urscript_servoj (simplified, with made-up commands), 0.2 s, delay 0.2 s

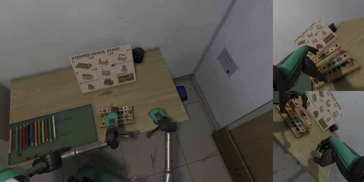R joints 48 36 -35 77 65 -66 -37, 607 -219 899, 10 -7 -99, 62 78 1, 24, tips 15 27 124, 21 66 125, 4 66 126, -13 67 122, -28 69 110. L joints 32 0 -53 88 -37 -92 75, 536 10 877, 33 19 -92, -81 -45 -38, 96, tips 15 12 123, 23 -105 124, 6 -100 126, -10 -41 66, -22 -39 60. Torso joints 294. Base. Camera 271 -228 1937, 41 16 -90, 37 -93 1
right: servoj([0.8320, 0.6317, -0.6039, 1.3448, 1.1344, -1.1481, -0.6480])
right: rq_move(192)
right: set_thumb([0.015, 0.027, 0.124])
right: set_index([0.021, 0.066, 0.125])
right: set_middle([0.004, 0.066, 0.126])
right: set_ring([-0.013, 0.067, 0.122])
right: set_little([-0.028, 0.069, 0.110])
left: servoj([0.5570, 0.0046, -0.9164, 1.5285, -0.6375, -1.6033, 1.3025])
left: rq_move(0)
left: set_thumb([0.015, 0.012, 0.123])
left: set_index([0.023, -0.105, 0.124])
left: set_middle([0.006, -0.100, 0.126])
left: set_ring([-0.010, -0.041, 0.066])
left: set_little([-0.022, -0.039, 0.060])
set_torso([0.294])
set_base([0.000, 0.000, 0.0000])

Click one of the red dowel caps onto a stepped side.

right: servoj([0.8316, 0.6320, -0.6045, 1.3484, 1.1326, -1.1486, -0.6448])
right: rq_move(191)
right: set_thumb([0.016, 0.027, 0.124])
right: set_ring([-0.012, 0.066, 0.122])
left: servoj([0.4967, 0.0759, -0.8649, 1.6667, -0.5432, -1.5969, 1.2319])
left: rq_move(32)
left: set_thumb([0.015, 0.002, 0.124])
left: set_index([0.024, -0.095, 0.125])
left: set_middle([0.006, -0.093, 0.125])
left: set_ring([-0.010, -0.041, 0.065])
left: set_little([-0.021, -0.039, 0.059])
set_base([0.000, 0.000, -0.0001])
